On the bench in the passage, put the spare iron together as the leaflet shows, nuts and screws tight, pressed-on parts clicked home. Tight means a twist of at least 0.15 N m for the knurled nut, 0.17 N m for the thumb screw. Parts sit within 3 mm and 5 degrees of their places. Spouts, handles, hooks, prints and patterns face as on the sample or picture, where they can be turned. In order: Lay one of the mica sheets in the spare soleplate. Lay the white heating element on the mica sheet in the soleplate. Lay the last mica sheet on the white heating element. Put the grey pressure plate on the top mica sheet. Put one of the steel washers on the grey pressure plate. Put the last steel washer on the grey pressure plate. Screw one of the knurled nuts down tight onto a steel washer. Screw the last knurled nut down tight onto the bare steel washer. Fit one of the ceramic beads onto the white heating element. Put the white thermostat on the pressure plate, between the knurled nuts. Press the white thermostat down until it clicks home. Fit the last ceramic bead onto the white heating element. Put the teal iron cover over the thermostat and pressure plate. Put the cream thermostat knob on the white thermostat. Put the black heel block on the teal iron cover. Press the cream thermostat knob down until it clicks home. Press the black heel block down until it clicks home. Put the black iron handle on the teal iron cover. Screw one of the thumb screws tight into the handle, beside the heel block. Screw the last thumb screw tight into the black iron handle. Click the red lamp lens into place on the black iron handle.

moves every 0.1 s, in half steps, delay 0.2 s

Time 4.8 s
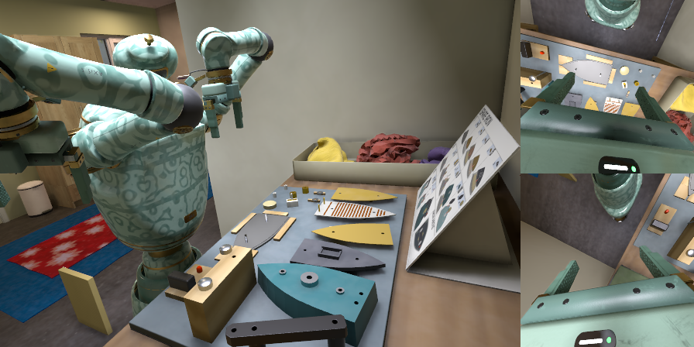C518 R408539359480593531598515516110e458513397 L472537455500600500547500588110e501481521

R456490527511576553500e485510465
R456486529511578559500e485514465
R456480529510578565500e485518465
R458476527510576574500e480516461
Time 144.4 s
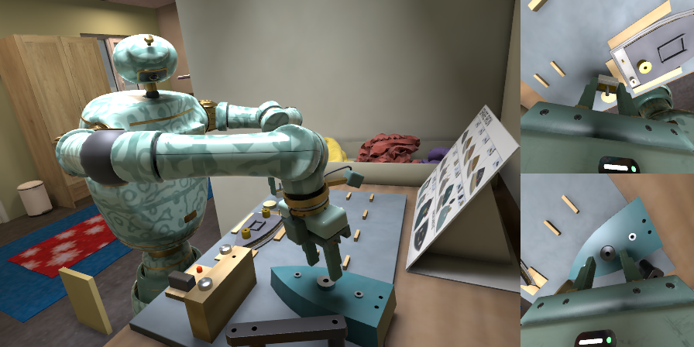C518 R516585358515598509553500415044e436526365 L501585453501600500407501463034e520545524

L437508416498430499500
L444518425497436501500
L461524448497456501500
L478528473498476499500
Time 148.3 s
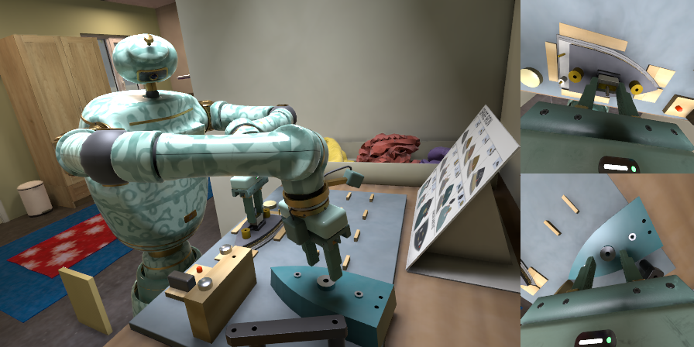C518 R516585358515598509553500415044e436526365 L484591429501600499454500411034e512539495

L500512500
L500514500
L499510502
hold
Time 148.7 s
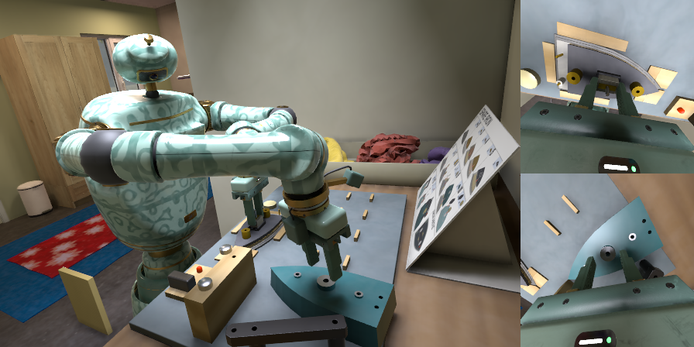C518 R516585358515598509553500415044e436526365 L484593428501600499454500411034e512540495

hold
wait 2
L500500500500500500510
L500500500500500500508
hold
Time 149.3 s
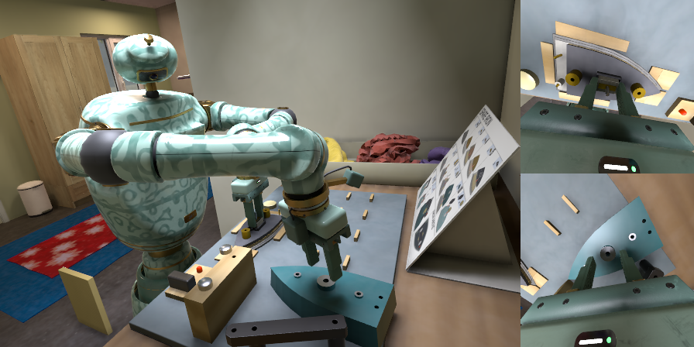C518 R516585358515598509553500415044e436526365 L484594429501600499454500411034e512541496

hold
L497492501
L497480501
L497478501
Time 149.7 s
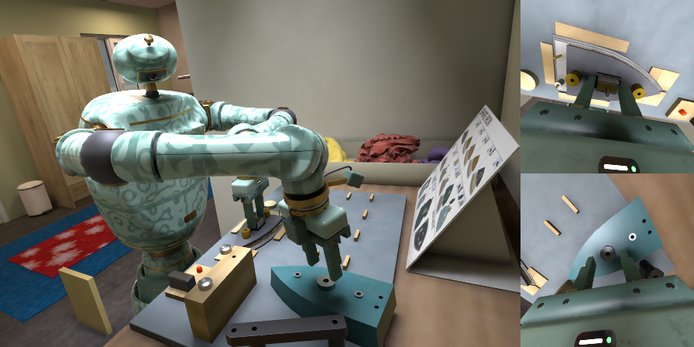C518 R516585358515598509553500415044e436526365 L484594428501600499454500411042e512542496

L497488501502500501500
hold
hold
hold
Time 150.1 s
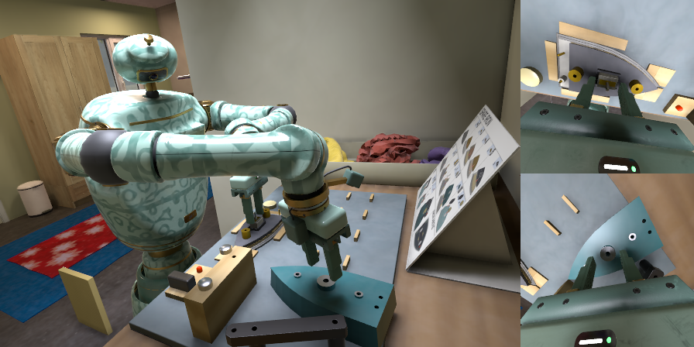C518 R516585358515598509553500415044e436526365 L484591429501600500454500411042e512539495

L499498502500500500470
hold
hold
hold
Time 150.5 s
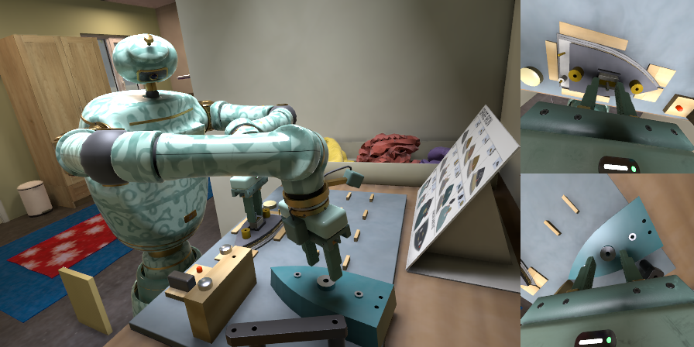C518 R516585358515598509553500415044e436526365 L484591429500600500454500411015e512539495

L500504500
L500512500
L497516501
L497518501
L499526502
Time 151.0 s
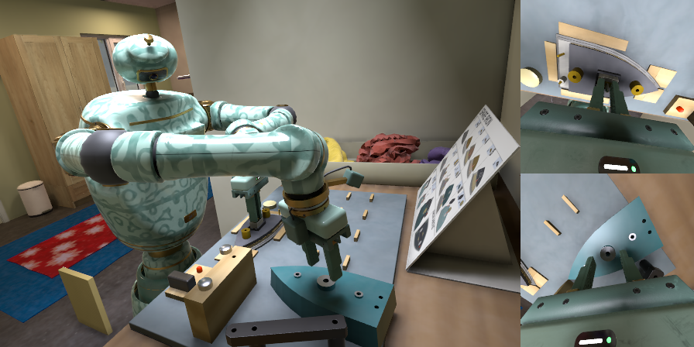C518 R516585358515598509553500415044e436526365 L484592429500600500454500411012e512540495

L499534502
L499538502
hold
hold
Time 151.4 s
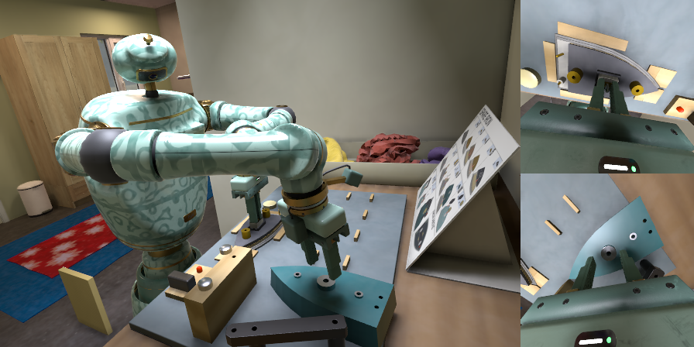C518 R515584358515598509553499415044e436526365 L484592429501600499454499411012e512540495

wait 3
L499514502
L499488502
L502454507500498500500
L503428520498490499500
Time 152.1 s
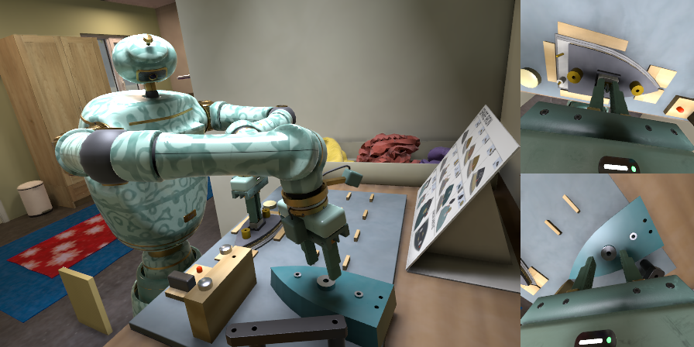C518 R515585358515598509553500415044e436526365 L484592429501600500454500411012e512540495

L516444555500468500500
L531472590502446501510e535464587
L537492609502434501500
L538500613500432500500
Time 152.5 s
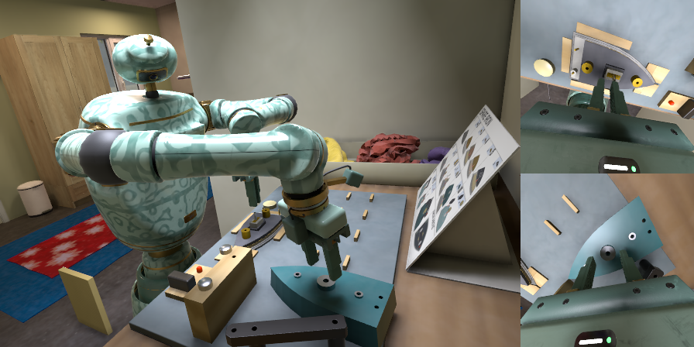C518 R515585357515598509553500415044e436526365 L486582434501600499464500407012e515530501

L536506613500432500500
L537510611502432501500
L539514612501432503500
L537516611501434503500
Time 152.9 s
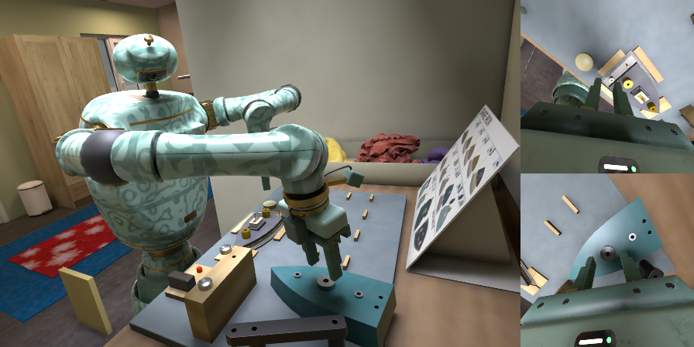C518 R516585358515598509553500415044e436526365 L494581458501600499513498401022e521526526

L537520611502434501500
L537524611502434501500
L535530604502438501500
L531534592502444501500
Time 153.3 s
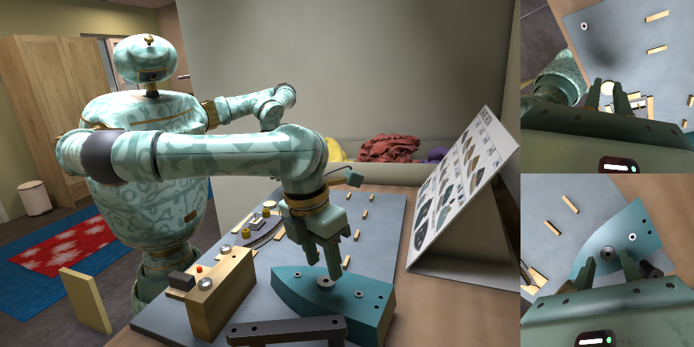C518 R516585358515598509553500415044e436526365 L502585482500600498559499419022e519526553

L521536565502460501500
L512532538503476499500
L505518517503490499500
L501506504
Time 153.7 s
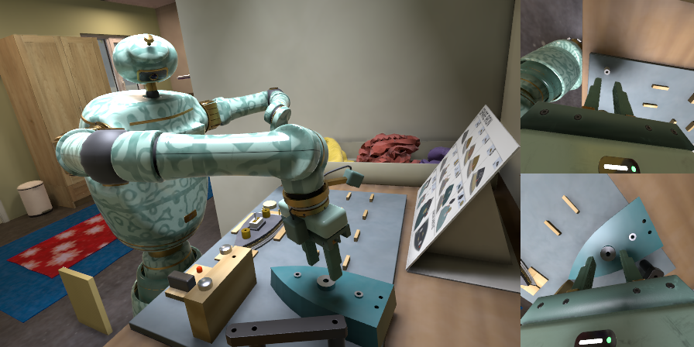C518 R516585358515598509553500415044e436526365 L509592501500600498586499449022e510530574

hold
hold
hold
hold
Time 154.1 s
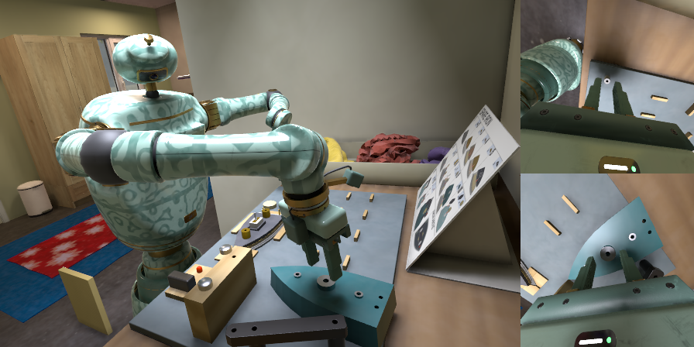C518 R516585358515598509553500415044e436526365 L510594503500600499588500453022e509531575

hold
L500516500
L500534500
L500536500
L500528500
L499514502
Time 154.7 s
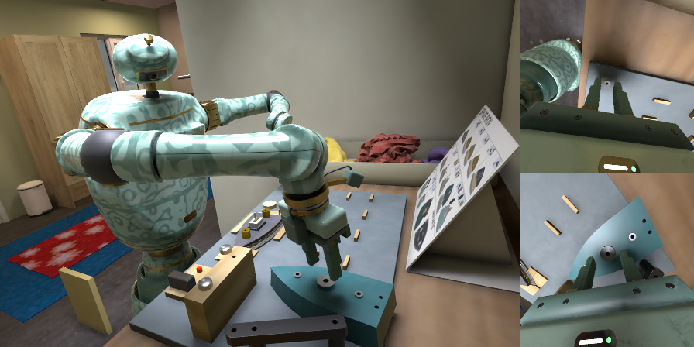C518 R516585358515598509553500415044e436526365 L510597502500600499588500453022e509533574

L499502502500500500487
hold
hold
L500500500500500500497
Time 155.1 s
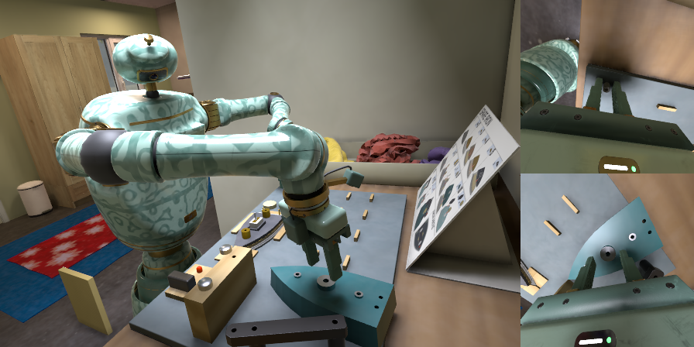C518 R516585358515598509553500415044e436526365 L510602503500600499588500453011e509534574

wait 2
L498494499
L497476490
L494456475
L490450439
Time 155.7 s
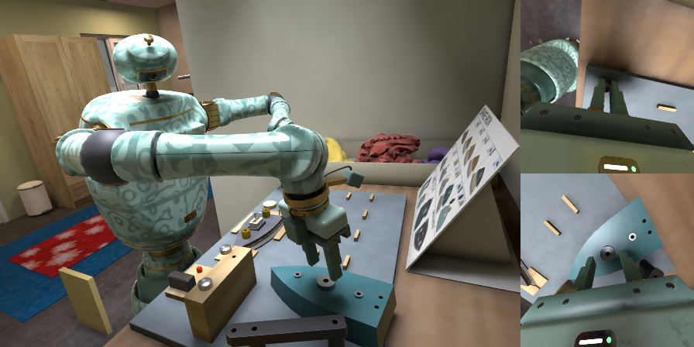C518 R516585358515598509553500415044e436526365 L510602502500600499588500453010e510534574

L485452405
L481464387
L479474382
L478482379
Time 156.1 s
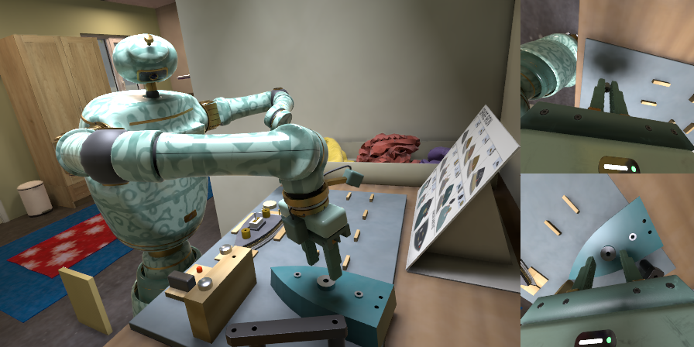C518 R516585358515599509553500415044e436526365 L508592490500600499588500453010e516529562

L480490378
L481498381
L482506391
L485516422
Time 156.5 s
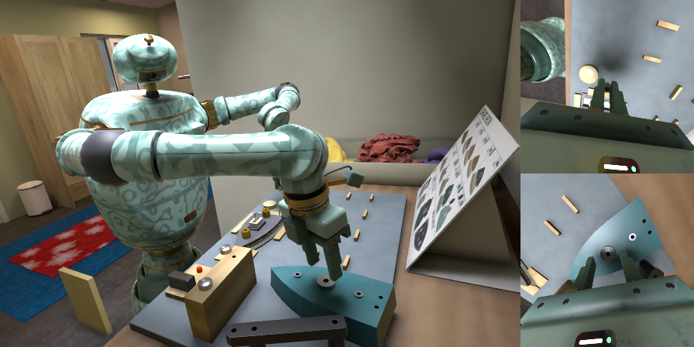C518 R516585358515599509553500415044e436526365 L503588464499600500588501453010e521524533

L493524455
L498518482
hold
hold
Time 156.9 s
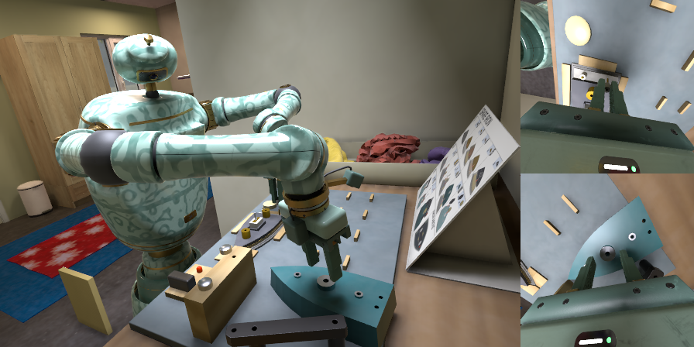C518 R516585357515598509553500415044e436526365 L500591446499600500588501453010e520526515

hold
hold
hold
hold
hold
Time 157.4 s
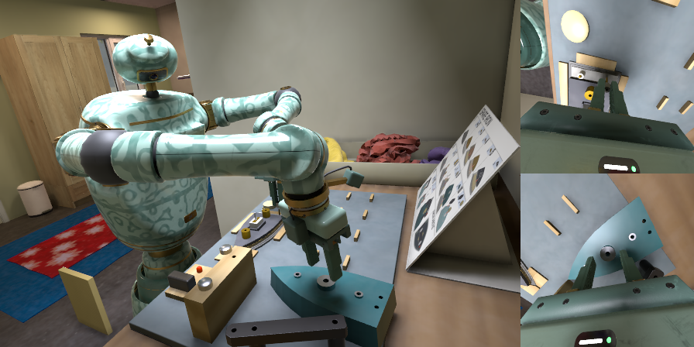C518 R516585358515598509553500415044e436526365 L500592445499600499588500453010e520527515

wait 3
R500516500498500499500 L499502502
R500532500 L499504502
R500534500 L499508502
R499526502501500498500 L499512502
R497514501 L497518501
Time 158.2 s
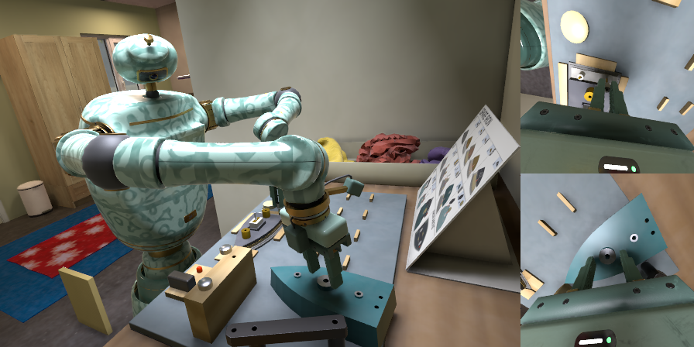C518 R516590357515599508553499415044e437528365 L501592445499600499588500453010e520528515

R498502499500500500476 L498524499
L500524500
L499518502
hold
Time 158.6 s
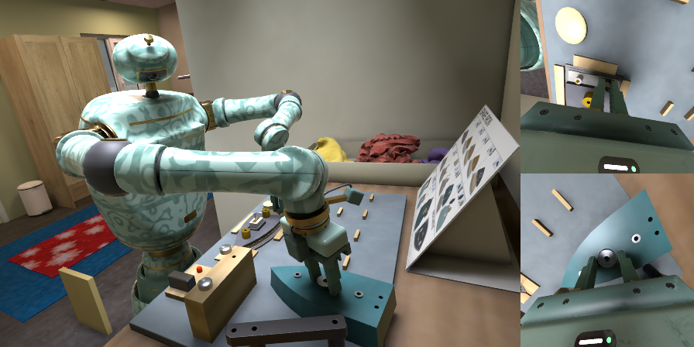C518 R516592357515598509553499415028e436530364 L500597445499600500588501453010e520530515

hold
R499498502 L500500500
R499496502
R499482502
R500466500
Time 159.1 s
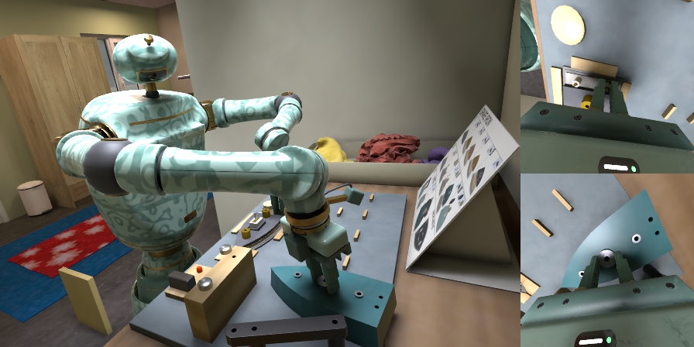C518 R516592357515598508553499415029e436530365 L501599445499600499588500453010e520532515

R500462500
R497466501
hold
R500492500
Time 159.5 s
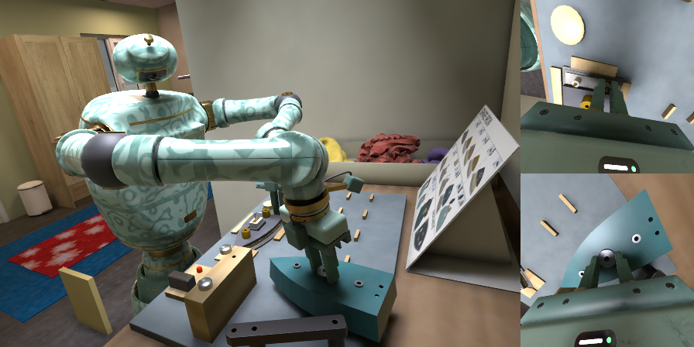C518 R516586358515598508553499415029e436527365 L501599445499600499588500453010e520532515

hold
hold
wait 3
R493480514 L497500501500500500511
R483462534498498499500
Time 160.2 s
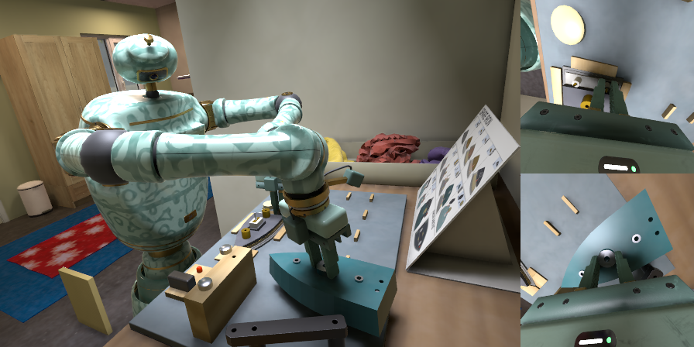C518 R516585358515598508553499415029e436526365 L501599445499600499588500453010e520532515

R471454564498494499500
R462458588502488501500
R456466603502480501500 L500498500
R454472611502470501500 L500494500
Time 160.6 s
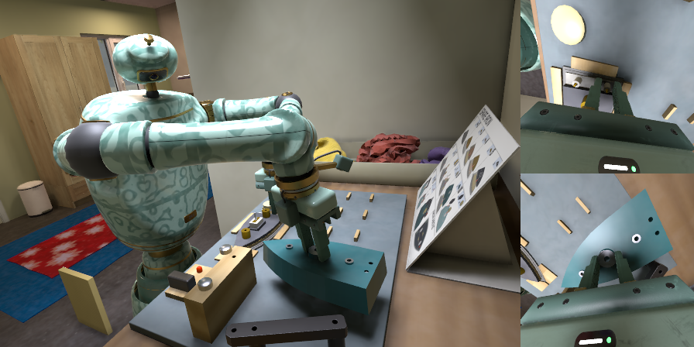C518 R514580363515599508554498416029e432521362 L500599445499600499588500453021e520532515

R451478614502456501500 L498476506
R449482613502444501500 L496458516
R453486608500434500500 L492460550
R455490601500426500500 L486474586500500500533
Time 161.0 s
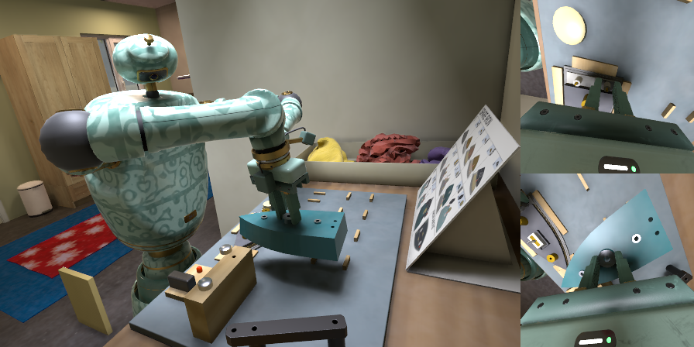C518 R503573388513598511572499430029e427517360 L500597446499600499588500453021e520531515

R459494590501424503500 L482494604
R465496579501422503500e524484521 L481510601
R469498568500422500500 L485518577
R473500558500422500500 L491520550
